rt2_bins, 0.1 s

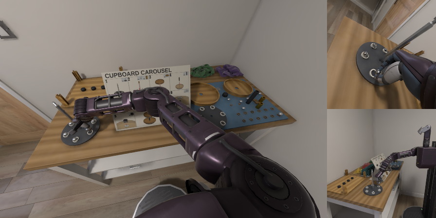R 544 176 56, -1 0 -100, 75 66 0, 7, tips 13 25 105, 13 52 105, 6 38 53, -8 35 47, -18 34 43. Base. Head -26 49. Camera 122 -35 527, 59 -29 -75, -45 -90 0

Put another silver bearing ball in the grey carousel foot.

0 129 130 123 128 128 129 255 128 126 129 127 130 128 128 128 128 128 128 128 128 128 128 128 128 128 128 128
